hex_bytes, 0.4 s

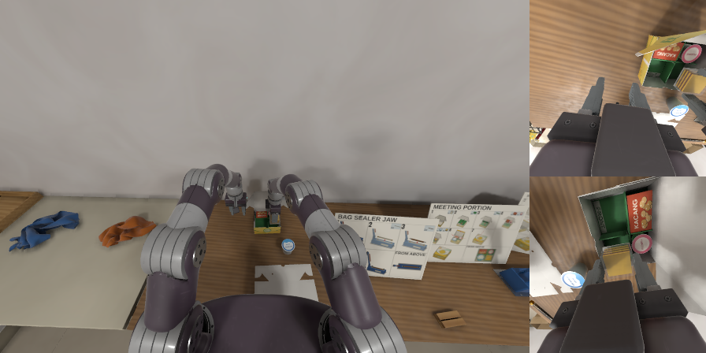R 49 782 522, 0 100 -2, -4 2 100, 53. L -131 739 514, 0 100 -1, 100 0 -2, 47. Base. Camera 1673, 0 69 72, 100 0 0

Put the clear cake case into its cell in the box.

80080A9EE7F77F07EB7C0800800800800800800806800800800
